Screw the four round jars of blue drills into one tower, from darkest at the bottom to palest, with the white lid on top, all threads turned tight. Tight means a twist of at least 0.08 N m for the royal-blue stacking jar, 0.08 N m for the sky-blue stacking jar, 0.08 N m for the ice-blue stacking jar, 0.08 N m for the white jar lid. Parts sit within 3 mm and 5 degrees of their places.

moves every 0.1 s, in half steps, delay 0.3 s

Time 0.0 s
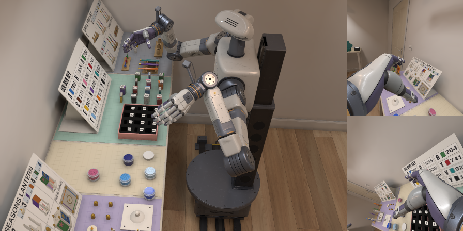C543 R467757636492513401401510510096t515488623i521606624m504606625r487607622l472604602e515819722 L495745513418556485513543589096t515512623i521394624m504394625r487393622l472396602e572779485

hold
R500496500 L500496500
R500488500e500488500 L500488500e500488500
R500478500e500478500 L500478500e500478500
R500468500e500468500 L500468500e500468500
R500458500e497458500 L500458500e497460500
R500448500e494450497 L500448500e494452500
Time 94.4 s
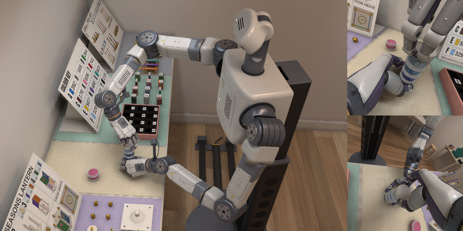C543 R463814537499600501571501430042t515519624i525574625m506576625r490540559l479539554e483739613 L464840535469560574592500539043t515483624i524425625m506425625r490457556l478458551e564808456

R498508500498580500500e511450525
R498508500500564500500
R500508500500556500500r500501499l500501499e502474506
R500508500498552500500e509508514 Le502500500
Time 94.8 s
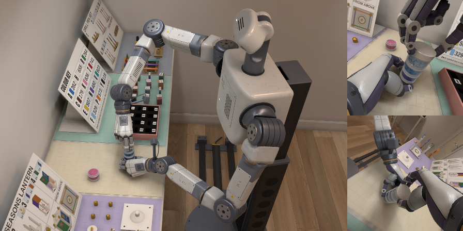C543 R463814537500600501507501400042t515519624i525574625m506576625r490542557l479540552e489733627 L464840535469560574592500539043t515483624i523425625m506425625r490457556l478458551e564808455

R500508502498552500500e517540523
R498508502500560500500e519556525
R498508502500570500500e519570515
R496508502500584500500
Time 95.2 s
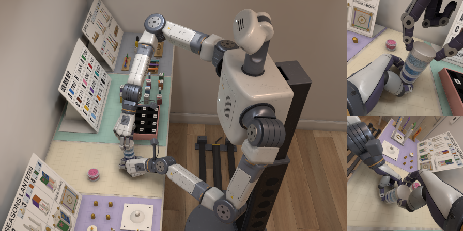C543 R463814536500600501472501404042t515518624i525574625m506576625r490543556l478541551e490728629 L464840535469560574592500539043t515483624i523425625m506425625r490457556l478458551e564809455

R496508502500596502500
R496508502500606502500
R496508502500596502500e477550443
R496506502502558502500
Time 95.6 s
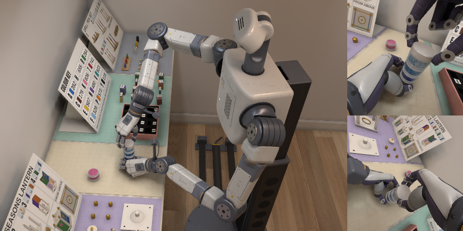C543 R464814537501600500424501435042t515518624i525574625m506576625r490543556l478541551e494740632 L464840536469560574592500539043t515483624i523425625m506425625r490457556l478458551e564808456

R498506502
hold
hold
R498508502500522500500
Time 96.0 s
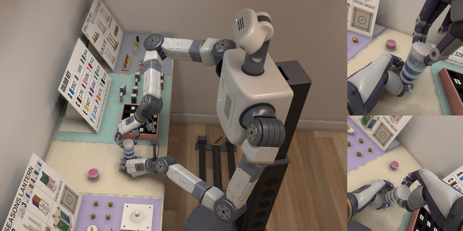C543 R463814536500600500402500482042t515518624i525574625m506576625r490543556l478541551e490749624 L464840535469560574592500539043t515483624i523425625m506425625r490457556l478458551e564808456

R498508502500540500500
R498508502502530502500
R498506502502512502500
hold
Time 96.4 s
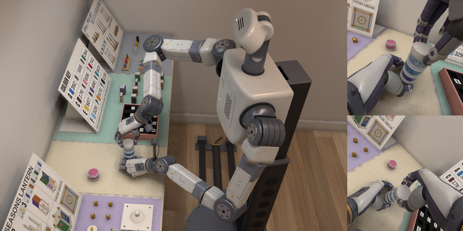C543 R463814536501600499400501493042t514518624i525574625m506576625r490543556l478541551e490750622 L464840536469560573592500539043t515483624i523425625m506425625r490457556l478458551e564808456

R498506504500502500500
R498506502500506500500
R498508502502522500500
R498508502502538500500e490516466
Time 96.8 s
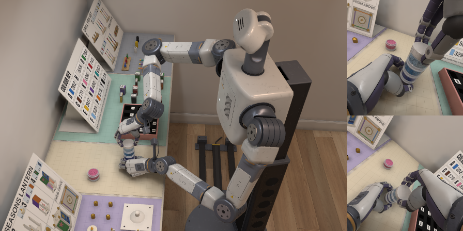C543 R463814536500600500400500502042t514518624i525573625m506576625r490543556l478541551e489752619 L464840536469560574592500539043t515483624i523425625m506425625r490457556l478458551e564808456

R500506502502530500500
hold
Rt505534490i497484497
hold
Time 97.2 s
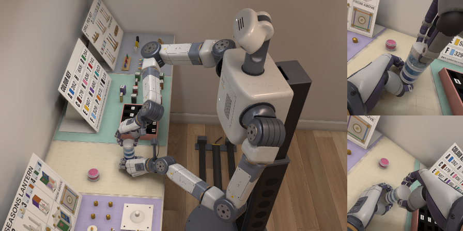C543 R463814536500600500402500519041t514518624i525573625m506576625r490543556l478541551e488754615 L464840536469560574592500539043t515483624i523425625m506425625r490457556l478458551e564808456

R498506504500504502500
R498508504500522500500
R500508504502538500500
R500508502502530500500
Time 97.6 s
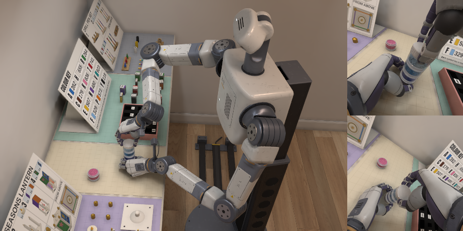C543 R463814536500600500402500521042t514518624i524574625m506576625r490543556l478541551e487754614 L464840536469560574592500539043t515483624i523425625m506425625r490457556l478458551e564808456

R500506502502514500500
hold
hold
R498508504502522500500
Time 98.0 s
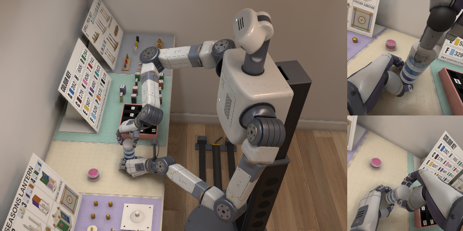C543 R463814536500600499408500539042t514518624i524574625m506576625r490543556l478541551e487757610 L464840535469560574592500539043t515483624i523425625m506425625r490457556l478458551e564808456

R498508502502540500500e494516468
R500508502502532500500 Lt503466490m499516495
hold
hold
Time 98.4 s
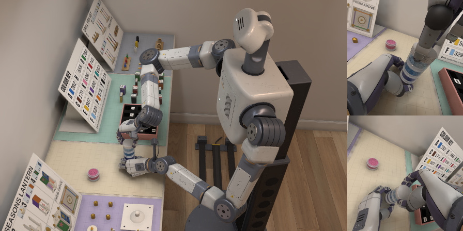C543 R463814537500600500412500548042t514518624i524574625m506576625r490543556l478541551e486758608 L464840536469560574592500539043t515483624i523425625m506425625r490457556l478458551e564808456

R500502504t504526493i498488497m500487496
R500500504t501509499i499496499m500495499
Rt500499500i500501500m500501500
Rt500497500i500503500m500503500
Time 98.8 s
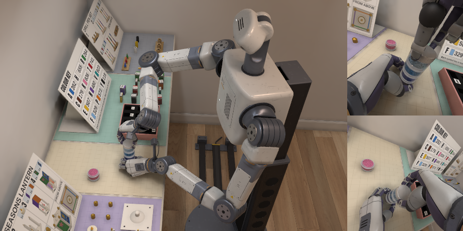C543 R463814536500600500417500556042t514518624i524574625m506576625r490543556l478541551e486760605 L464840536469560574592500539043t514483624i523425625m506425625r490457556l478458551e564808456

Rt500496500i500505500m500505500
R500500500500494500500t501490500i500512500m500511500r500499504l500500503
R500498498500454500500i500509500m500506500l500499503
R500496498500412500500t501495500i500505500r500498507l501498506
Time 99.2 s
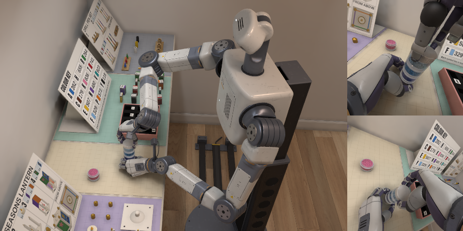C543 R463814537500600500418500557048t514515624i524576625m506578625r490543556l478541551e486759605 L464840536469560574592500539043t514483624i523425625m506425625r490457556l478458551e564809455

R500498502500392500500t500501500r500500504e519444593
R500498502498386500500r500500504l500500503
R502498500498384500500r500500502l500500502
R502498500498394500500r500500502e532452570
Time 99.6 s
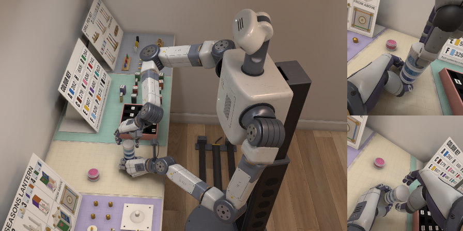C543 R463814537500600501402500519064t515506624i524585625m506586625r490541562l478540556e487756612 L464840535469560574592500539043t514483624i523425625m506425625r490457556l478458551e564809455

R500498500498432500500
R498496498498474500500r500499501l501500501
Rr500499501
R500500500
